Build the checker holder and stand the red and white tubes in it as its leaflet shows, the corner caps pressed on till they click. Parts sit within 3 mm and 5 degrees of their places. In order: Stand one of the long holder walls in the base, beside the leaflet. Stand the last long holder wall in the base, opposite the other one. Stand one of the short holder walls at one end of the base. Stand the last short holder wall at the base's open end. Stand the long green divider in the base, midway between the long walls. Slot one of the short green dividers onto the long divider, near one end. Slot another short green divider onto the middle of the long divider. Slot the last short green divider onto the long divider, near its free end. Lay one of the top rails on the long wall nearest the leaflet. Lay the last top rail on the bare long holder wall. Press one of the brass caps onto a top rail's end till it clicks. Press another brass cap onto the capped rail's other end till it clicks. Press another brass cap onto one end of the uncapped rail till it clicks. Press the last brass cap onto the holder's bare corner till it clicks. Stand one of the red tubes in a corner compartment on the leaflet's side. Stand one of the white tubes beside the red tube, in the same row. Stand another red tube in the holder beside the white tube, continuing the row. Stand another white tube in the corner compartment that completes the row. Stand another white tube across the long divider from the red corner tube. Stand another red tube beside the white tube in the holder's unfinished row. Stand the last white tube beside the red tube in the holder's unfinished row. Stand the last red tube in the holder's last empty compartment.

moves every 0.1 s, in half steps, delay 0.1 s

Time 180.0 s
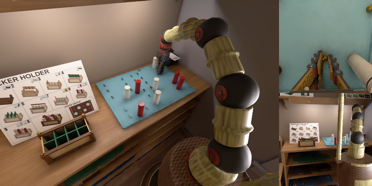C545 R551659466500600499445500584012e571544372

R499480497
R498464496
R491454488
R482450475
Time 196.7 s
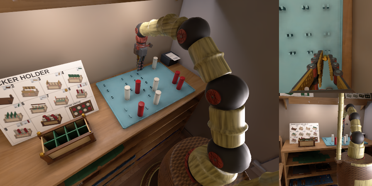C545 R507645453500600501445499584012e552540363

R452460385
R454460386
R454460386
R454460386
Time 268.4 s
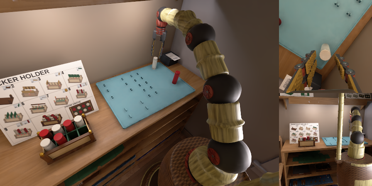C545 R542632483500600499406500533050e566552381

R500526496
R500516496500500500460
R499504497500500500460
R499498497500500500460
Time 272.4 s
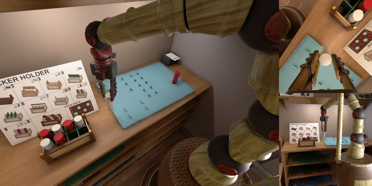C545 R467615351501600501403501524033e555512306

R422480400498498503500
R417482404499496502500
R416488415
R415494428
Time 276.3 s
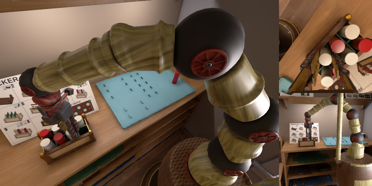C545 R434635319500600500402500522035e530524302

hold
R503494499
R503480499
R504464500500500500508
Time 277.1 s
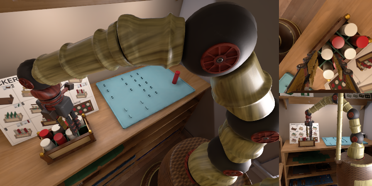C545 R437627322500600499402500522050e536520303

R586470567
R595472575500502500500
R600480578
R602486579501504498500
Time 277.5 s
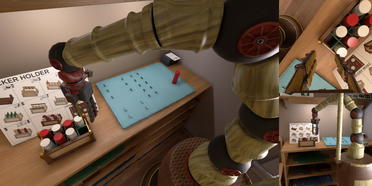C545 R455622337499600499403499523051e551514305

R602492579
R601494581
R601496581502502497500
R602500579502504497500
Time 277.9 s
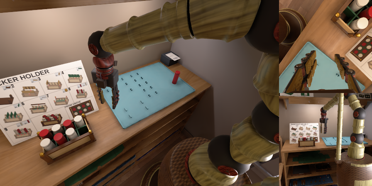C545 R477621355499600499403499524051e563511306

R602502579
R601502581503502499500
R601502581503504499500
R602502579
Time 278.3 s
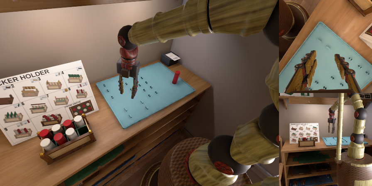C545 R498622373498600499404499527051e571510307

R602504579502502497500
R601504581502504497500
R601504581
R602502582502502497500
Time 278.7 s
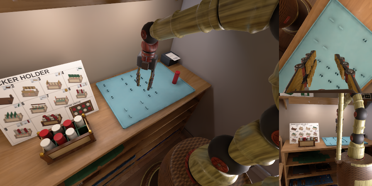C545 R520623390499600499404499529051e574510312

R602502582502502497500
R602502582502504497500
R602504579
R601502581503502499500
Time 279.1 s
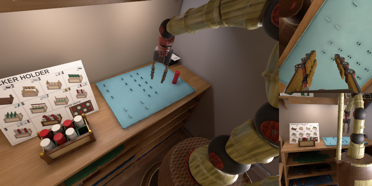C545 R541624408499600499405500531051e576512320

R602502579503502499500
R602504579502502497500
R597504576502502497500
R590506572
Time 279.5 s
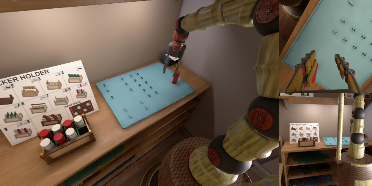C545 R563625426499600499405499532051e581515332

R575506558
R557506545
R536508529
R520510514501502498500
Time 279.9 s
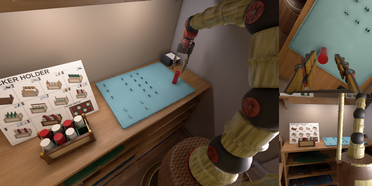C545 R577627438499600499405499533051e584519341

R505506503
hold
hold
hold
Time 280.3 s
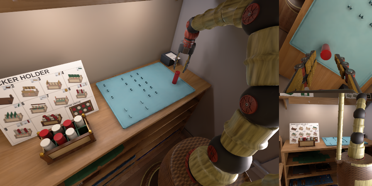C545 R579629439500600499406500533051e584520342

hold
hold
hold
R498496496
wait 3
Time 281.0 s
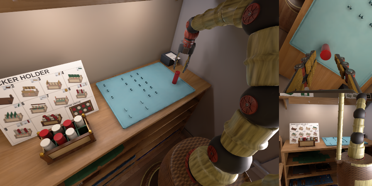C545 R579629439500600499406500533051e584519342

R499508497
R499520497
R499530497
R498532499
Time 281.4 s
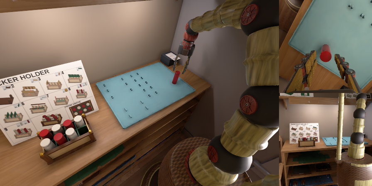C545 R578633439500600499406500533051e584521343

R499524497
R499514497503500499460
R499504497503500499460
R498498496500500500460
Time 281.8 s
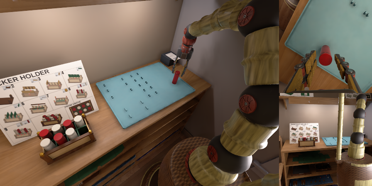C545 R578637439500600500406500533051e584522344

hold
hold
R501498498500500500460
R501498498500500500460
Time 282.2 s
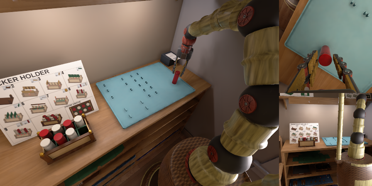C545 R578637439500600499406500533038e584522345

R499496497500500500466
hold
hold
R499494497
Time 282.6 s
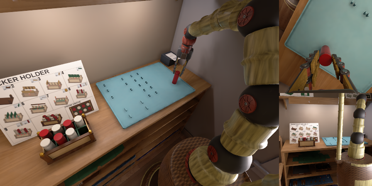C545 R578637439500600499406500533034e584522345

R499480497
R498464496
R491458488
R479462476
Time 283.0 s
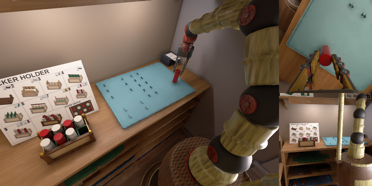C545 R578632438500600499406500533033e584520342

R457466456
R436470436
R418474419500498500500
R410476409
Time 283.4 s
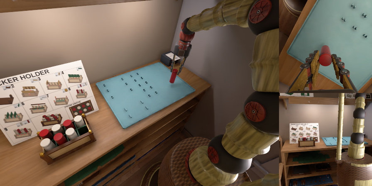C545 R565626426500600500406500533033e580515330

R407478405499496502500
R407478405
R409478406
R408478408497496501500
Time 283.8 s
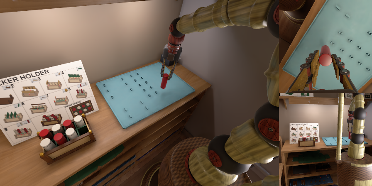C545 R545622405501600501405500531033e578510314

R408480408
R408480408498496503500
R409478406
R409476406
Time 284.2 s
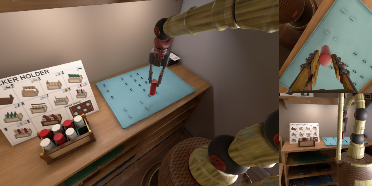C545 R524618385501600501404500529033e579508303

R408478408497498501500
R408480408497496501500
R408480408496496502500
R408478408498496503500
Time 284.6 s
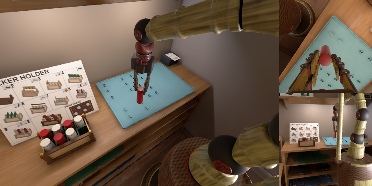C545 R504614364501600501404501527033e578508299

R407478410
R404478410496496502500
R401480416496496502500
R395484421
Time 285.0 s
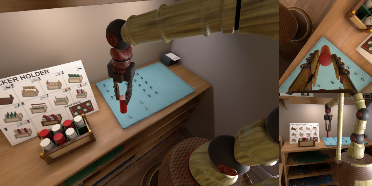C545 R483610345501600501403501524033e572508299

R391488428499498502500
R386490437499496502500
R385496448
R391504456
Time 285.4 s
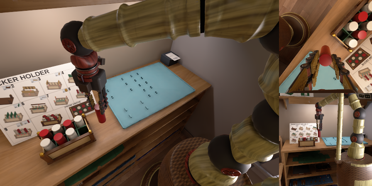C545 R459609331502600501403501522033e555511301

R412516468498500503500
R436526478
R466526487
R489520496
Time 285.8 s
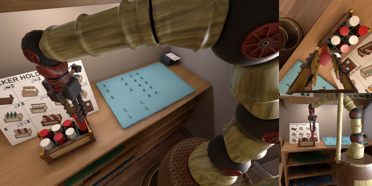C545 R444614325501600500402501522033e543516302

R500510500
hold
hold
hold
hold
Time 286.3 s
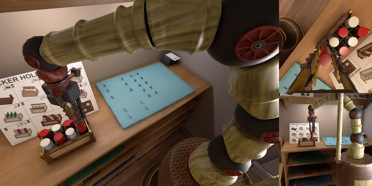C545 R443616325500600500403500522033e542516302

hold
R504496500
hold
R504496500
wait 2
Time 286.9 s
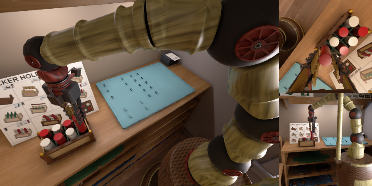C545 R444616325500600500403500522033e542516302

R503506499
R503520499
R503538499
R503550499
R503556499
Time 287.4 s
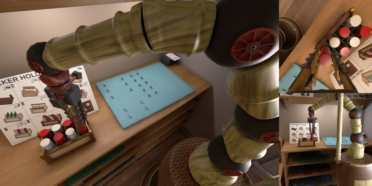C545 R444623325500600500403501522033e540518302

R503552499
R503538499
R503522499
R503506499
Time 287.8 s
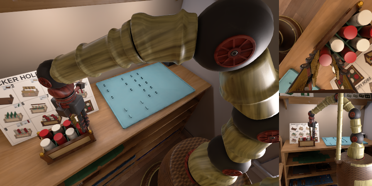C545 R443634325501600500403501522033e537520303

hold
hold
R503500499
R501504498499498502510
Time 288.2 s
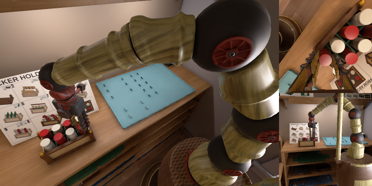C545 R443635325500600500403500522033e537520303

R501502498499498502509
R503498499500500500500
hold
hold
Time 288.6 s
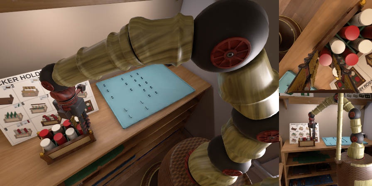C545 R443636325500600500402500522044e536521303

hold
R504492498
R504482498
R503466499500500500540
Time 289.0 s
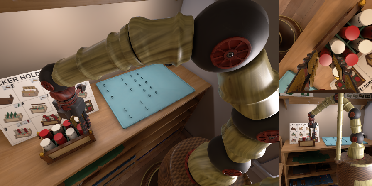C545 R443634325500600500402500522043e537520303

R505450496500500500540
R504438489502500501540
R507426469500500500540
R511420451500500500540
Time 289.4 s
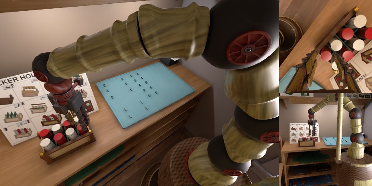C545 R444622322500600500402500522056e542517301

R512422440500500500540
R514430438500500500536
R511442446
R509454457
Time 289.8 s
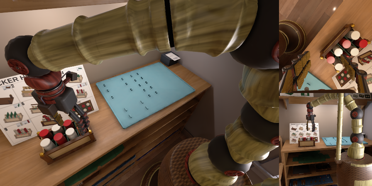C545 R446607309499600501402499522091e549513296

R507468472
R503480483
R502490492
hold
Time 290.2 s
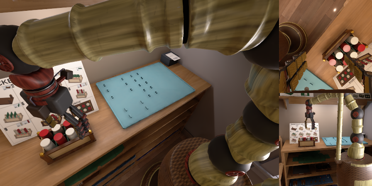C545 R447603305500600500402500522101e550512295

R504496498
hold
hold
hold
hold
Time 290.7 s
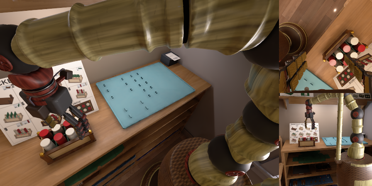C545 R447603305500600500402500522101e550512295

hold
hold
hold
hold
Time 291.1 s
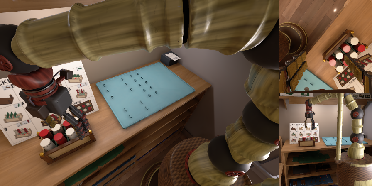C545 R447603305500600500402500522101e550512295

hold
hold
hold
hold
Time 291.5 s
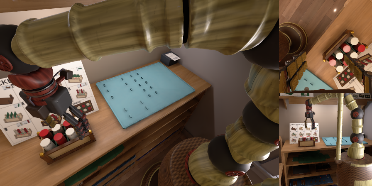C545 R447603305500600500402500522101e550512295

done
